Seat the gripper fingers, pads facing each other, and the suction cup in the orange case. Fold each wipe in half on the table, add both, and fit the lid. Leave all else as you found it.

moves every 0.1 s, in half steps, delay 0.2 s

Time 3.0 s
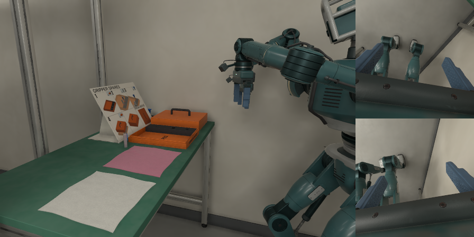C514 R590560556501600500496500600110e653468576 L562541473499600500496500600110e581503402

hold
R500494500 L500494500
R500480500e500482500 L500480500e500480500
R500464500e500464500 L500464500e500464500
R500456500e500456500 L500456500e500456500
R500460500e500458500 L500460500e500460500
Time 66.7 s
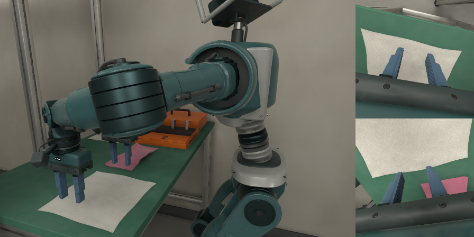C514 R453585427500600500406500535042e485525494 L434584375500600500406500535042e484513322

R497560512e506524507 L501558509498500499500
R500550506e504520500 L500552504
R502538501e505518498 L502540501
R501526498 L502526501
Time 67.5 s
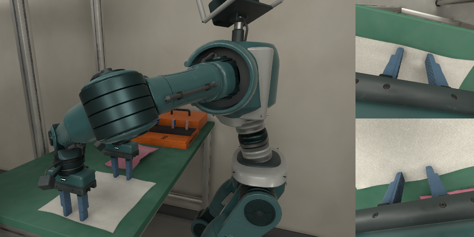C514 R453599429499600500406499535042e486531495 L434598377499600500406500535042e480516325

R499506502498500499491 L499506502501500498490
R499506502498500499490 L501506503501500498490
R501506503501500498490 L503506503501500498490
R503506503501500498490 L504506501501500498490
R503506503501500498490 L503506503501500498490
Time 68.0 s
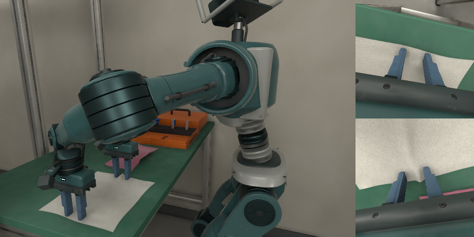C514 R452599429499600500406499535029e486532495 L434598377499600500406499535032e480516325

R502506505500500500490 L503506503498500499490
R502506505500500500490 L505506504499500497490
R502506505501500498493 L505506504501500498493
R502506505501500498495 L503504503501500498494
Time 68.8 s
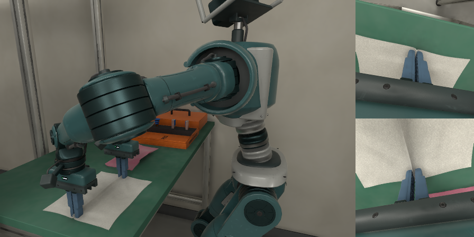C514 R453599430499600499406499534004e486531496 L434598378500600499406500534003e480516326

R503478503 L500474500
R502480501 L500480500
hold
R500500500
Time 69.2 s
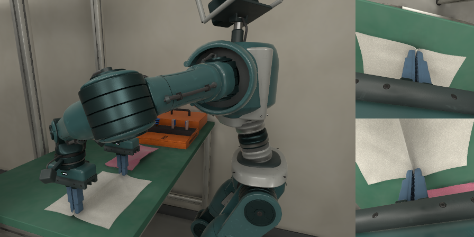C514 R453596430500600500406500534003e486530497 L434594379500600500406500534003e480516325

hold
R502496501 L501496498
R507474499 L505474498
R512448496 L510448496
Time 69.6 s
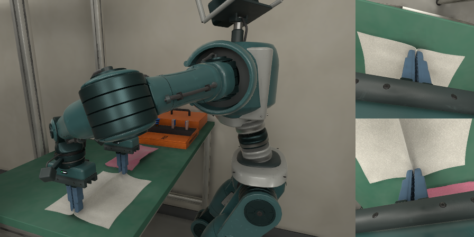C514 R453595430500600500406500534003e486530497 L434594379500600500406500534003e480515325

R517432496 L516432493
R517428496 L518428492
R517428496e493460501 L517428494
R515432495e495460502 L513432494
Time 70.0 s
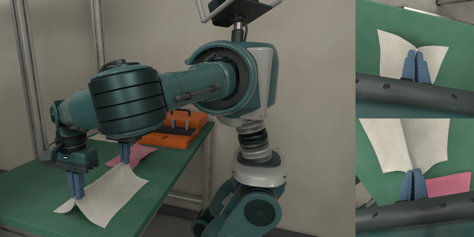C514 R456584429500600500406500534003e485526499 L437582378500600500406500534003e484513322

R499460502 L496460499
R477494508 L478494506
R460526514 L462524515
R455544516 L455544516e458502524
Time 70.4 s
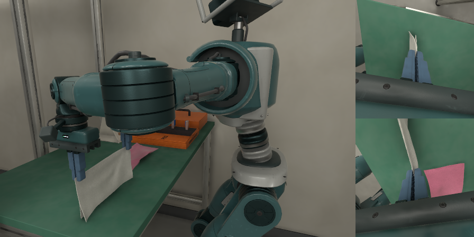C514 R458572428500600500406500535003e484518499 L439571377500600500406500534003e488511320

R452552518 L452552518e454504529
R452554518 L452552518e458506531
R450554517 L452552518e460510531
R450552517 L452552518
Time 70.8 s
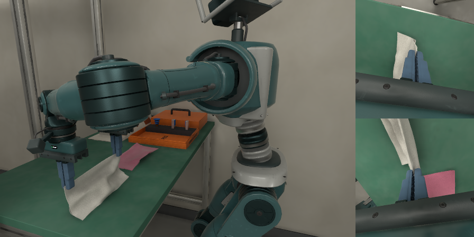C514 R447581432500600500406500535003e484522498 L428580381501600500406501534003e479512326

R450554517 L452552518
R452552518 L455550516
R462542515 L463538513
R475530509499500502500 L475524509
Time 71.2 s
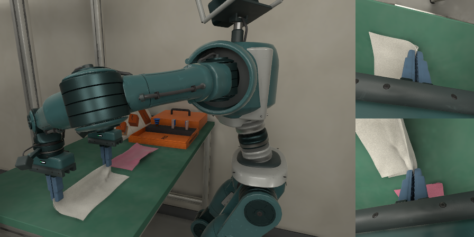C514 R437592436501600500406500535003e485527493 L418592385501600500406501534003e470515334

R488516504 L488512504
hold
L500500500
hold
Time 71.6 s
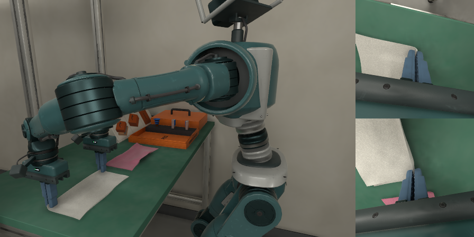C514 R432597438500600500406500534003e486530489 L413596386500600500406501534003e465517339

R499500502500500500527 L500500500500500500527
R495500502 L495500502
R490500503 L490500503
R488500504 L487500506
R488498504 L487496506
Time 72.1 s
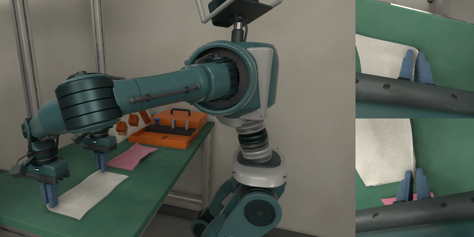C514 R432597438500600500406500534013e486530488 L413596387500600500406500534013e465517339

R488490504 L487490506
R490480504 L490480504
R497460501 L497462501
R508446497 L506446496
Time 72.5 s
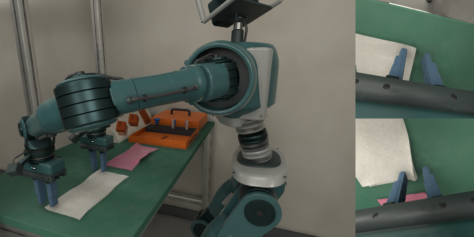C514 R429597439500600500406500534030e486529486 L410595388500600500406501534030e464518341

R513446494 L513446494
R515460495e494474519 L515458495
R510476497 L510478496
hold
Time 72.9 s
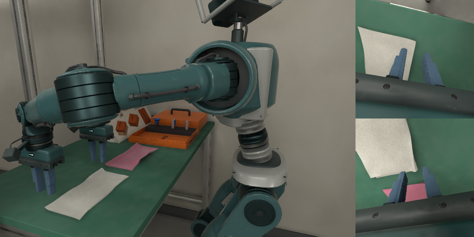C514 R430587439500600500406500534030e485524489 L411585387500600500406500534030e465514338

hold
L500500500
R500506500 L500504500
R496528500500496500500 L499528502500498500500
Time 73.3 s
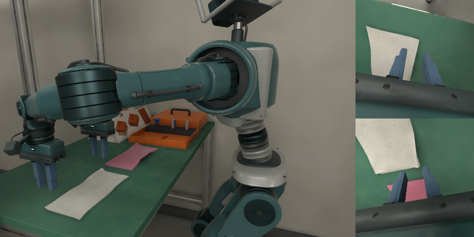C514 R431584438500600500406500535030e485522491 L412583387500600500406500534030e466513337

R493554501 L497554503500496500500
R493562501500496500500 L497562503
R496556500 L497556501
R498542499 L500540500501500503500
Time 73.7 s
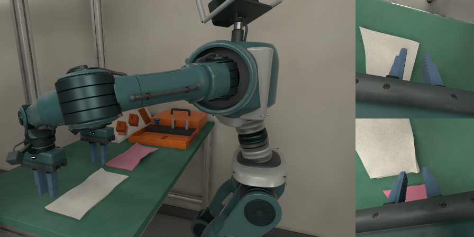C514 R430591439500600500405500533030e485525489 L412590387501600500405501533030e465515338

R500528500 L500526500e496504505
R500512500 L500512500e497496503
L500504500
hold
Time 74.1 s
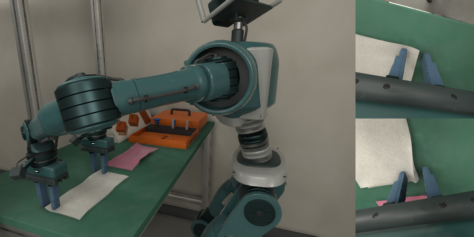C514 R430599439500600500405500532030e487530486 L412598387500600500405500533030e464518340

hold
R503504499500500500490 L503504499500500500490
R507504499500500500480 L507504499500500500480
R507504499 L510504497
R507506499500502500492 L508504497500500500481
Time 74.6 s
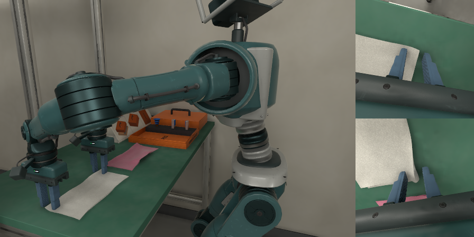C514 R430599438500600500405500532025e487530486 L412598387499600500405499532028e464517340

R509506499500500500495 L509504495
R512506498 L509504495
R509506499501500498500 L509504495
R509504499
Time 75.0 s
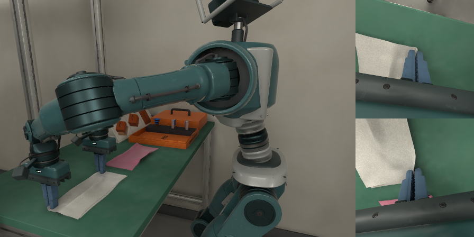C514 R431599438499600500405500532004e487530488 L413598387499600500405499533002e465517339

R506502500 L504502495
R504498501 L504496495
R504482501 L503482497
R502470501 L501470498
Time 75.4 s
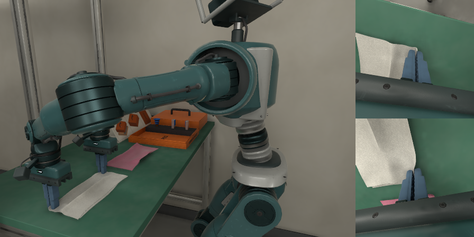C514 R432599437499600500405499531003e487530488 L414598387499600500405499533002e466517338

R499476502 L500476500
hold
L498500499
hold
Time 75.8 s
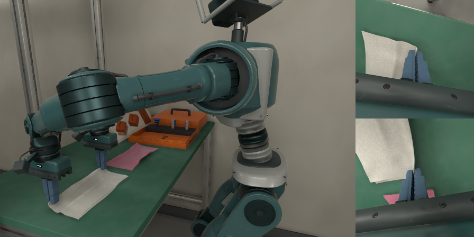C514 R433594438500600500405500532003e486528490 L415593386500600500405500532002e467516337

hold
R516470502500498500500e494482526 L517470500500498500500
R531436504500496500500e492464548 L536436501500496500500
R538412507502494501500 L549412500500494500500
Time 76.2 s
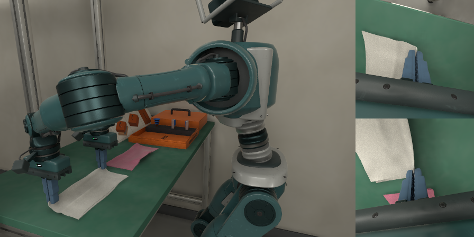C514 R433594438500600500405500532003e486528490 L415593386500600500405500532002e467516337

R543408506500494500500 L556408501500494500500
R542408514501492498500 L557410508499492497500
R540416529501488498500 L563418521497486497500
R526446560500478496500 L567446548498478495500
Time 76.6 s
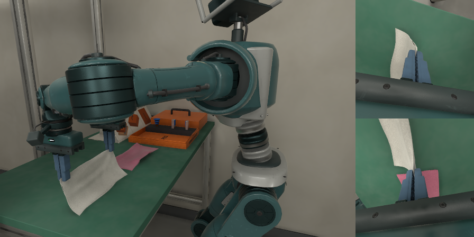C514 R442575439499600500404500528003e484520500 L426574387499600501404499528002e473511330

R513478587499470493500e513488581 L567476574499472493500
R504492598499468491500e516494578 L566492589497468490500
R501496600499466491500e518494569 L568496594499466491500
R503496594501466492500 L566496593499466491500e448492555
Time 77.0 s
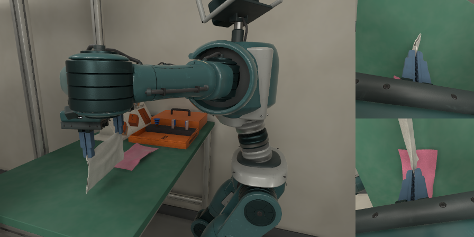C514 R447566453503600499401503510003e485515514 L440564399503600500401503511002e473509331

R502496591503468493500e524498559 L566496593501468492500e450488562
R503496590503470493500e522502552 L567496596501468492500e449488568
R504498588501470492500 L565498597501468492500e451496575
R501494584502468494500 L562496598501468492500e453490587
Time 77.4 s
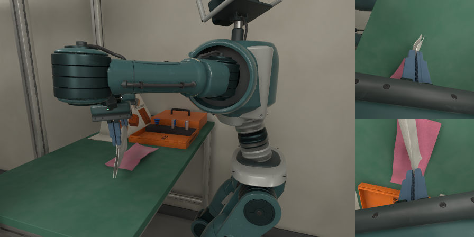C514 R447565473509600501401509486003e490513528 L454563419508600501401508487002e462507342

R504496581503468493500 L564498599501468492500
R504496577505470493500 L562496598503468493500
R505496575504470495500 L560496597503468493500
R505496575504470495500 L561496600504470491500
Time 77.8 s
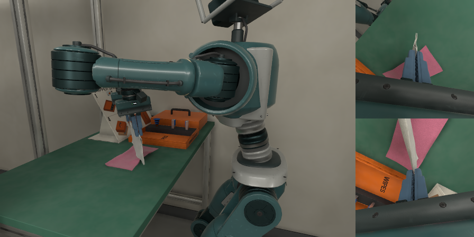C514 R448564491514599505408515463003e495513538 L468562440513599505408514464002e452505361

R505496573505470493500e520484530 L561498602504470491500
R506496571507470494500e520468525 L559498601506470491500
R507496569507470492500e519472523 L558498603506470491500
R509496568510472491500e515476517 L555498604509470488500
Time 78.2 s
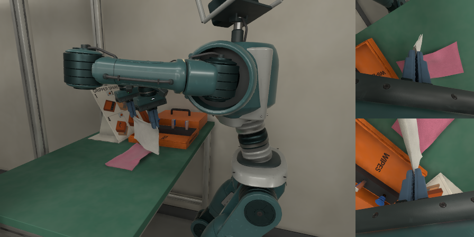C514 R450563507517598511420521444003e500512545 L480562462516598511419520445002e447505382

R509500568513472488500e513470511 L555500606512470485500
R509500568516472487500e512472509 L554500608515472484500
R509498568516472487500e509470506 L553498609517472485500
R512500567517472490500e510468506 L553500609519472486500
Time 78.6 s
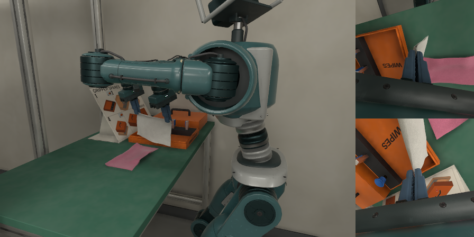C514 R452562522522595522436531430003e504506549 L491561484521595522435530431002e448506402

R513498565519472490500 L551500609519472486500
R515498564519472490500 L549500610518472488500
R515498564518472492500 L548498612518472488500
R516500562520472493500 L549500610519472490500
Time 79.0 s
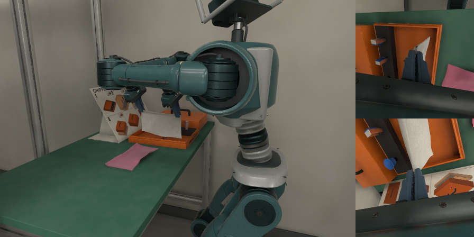C514 R456562536525589539455546424003e506500551 L501561508523589538454545424002e452509419

R515506555517474494500 L545506604518474492500
R511528543512482496500 L534528576514482493500
R505552526506488500500 L523550546509490495500
R496564500497494503500e499522502 L508564512498494499500e517522517
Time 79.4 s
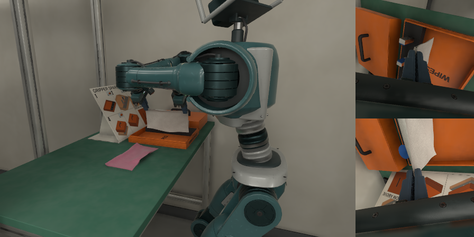C514 R460563549521582553473557423003e511499555 L510562530519583553471556423002e461512435

R489566478486498507500 L500566483488498504500
R483560461478500511500 L495560464478502506500
R479554451473500513500 L491556451471502508500
R477552444469500513500 L489554446468502509500
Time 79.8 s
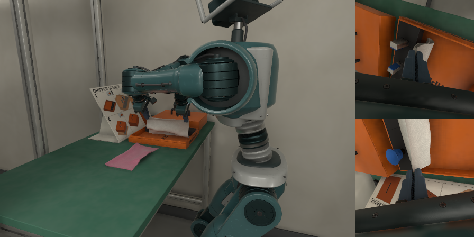C514 R460576548518585550475553419003e511504557 L510575531516585550474553419002e465517439

R477552444469500513500 L490552444468502509500
R477552444469500513500 L488552444468502509500
R477548445470500512500 L489552446468500509500
R479544451472500510500 L491546451471500508500
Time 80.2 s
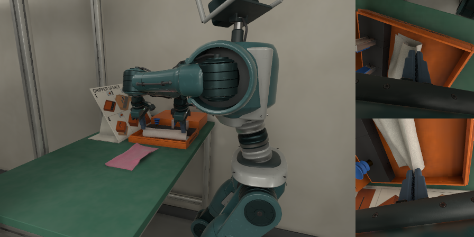C514 R456588537511595530471532410003e511511557 L507586520509595530470532410002e466517440

R482536458477500510500 L494536461476502506500
R487520473486500509500 L499522476486502503500
hold
hold
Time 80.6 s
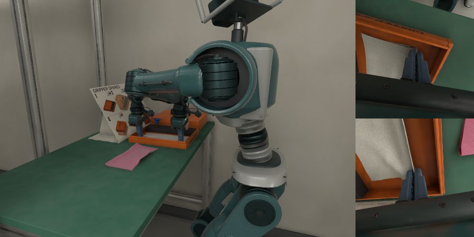C514 R453597528505599513470514406003e512517557 L504595511503599513469513406002e467519441

L507502499
hold
hold
R495500496499502502514 L506502496499500497515
R494500493
